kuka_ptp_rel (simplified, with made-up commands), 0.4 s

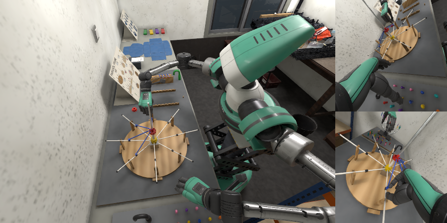R joints 87 55 -72 97 113 -67 -42, 516 -129 134, -7 11 -99, 18 98 9, 5, tips 15 33 124, 16 61 125, 6 44 74, -10 40 66, -21 39 59. L joints 67 113 -53 124 129 -59 -49, 379 349 177, 0 1 -100, -57 82 1, 96, tips 15 12 123, 21 -106 124, 4 -106 125, -12 -107 122, -28 -104 102. Torso joints 173. Base. Camera 494 516 826, -8 -68 -73, -99 14 -2

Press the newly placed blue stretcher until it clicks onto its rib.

R: PTP_REL {A1 -0.38, A2 -0.04, A3 -0.32, A4 0.17, A5 -0.81, A6 0.30, A7 -0.13}
R: GRIP(4.8)
L: PTP_REL {A1 -0.03, A2 -0.05, A3 0.02, A4 -0.04, A5 -0.03, A6 -0.01, A7 0.02}
